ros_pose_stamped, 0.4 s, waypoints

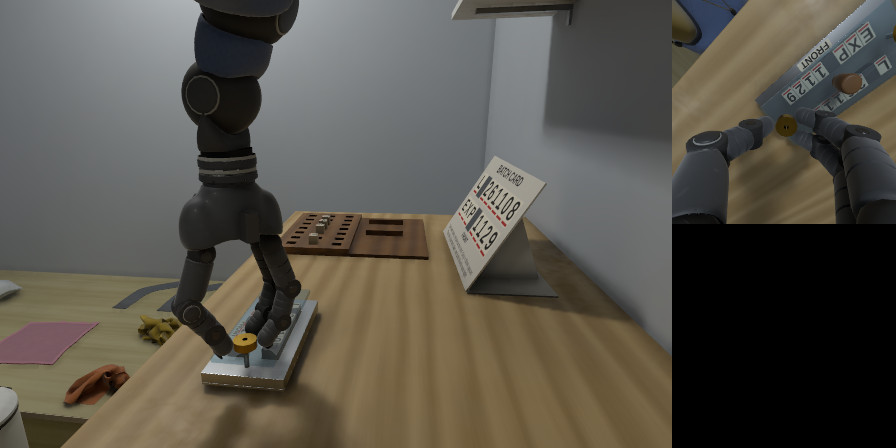R 117 -653 867, 0 0 -100, 75 -67 0, 24, tips 0 -24 177, 15 22 178, -15 24 178. Base. Camera -299 -848 1122, 94 18 -27, 19 -98 -1
pose: {position: {x: 0.1169, y: -0.6526, z: 0.8672}, orientation: {x: -0.913, y: -0.408, z: 0.000, w: 0.002}}
gripper: {position: 0.0244}
thumb: {thumb_x: 0.0000, thumb_y: -0.0238, thumb_z: 0.1771}
index: {index_x: 0.0152, index_y: 0.0224, index_z: 0.1776}
middle: {middle_x: -0.0152, middle_y: 0.0239, middle_z: 0.1780}
base: {forward: 0.0000, left: 0.0000, turn_left: 0.000}

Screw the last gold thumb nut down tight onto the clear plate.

pose: {position: {x: 0.1157, y: -0.6555, z: 0.8678}, orientation: {x: -0.690, y: -0.724, z: -0.003, w: 0.003}}
gripper: {position: 0.0259}
thumb: {thumb_x: 0.0000, thumb_y: -0.0248, thumb_z: 0.1771}
index: {index_x: 0.0152, index_y: 0.0230, index_z: 0.1775}
middle: {middle_x: -0.0152, middle_y: 0.0236, middle_z: 0.1779}
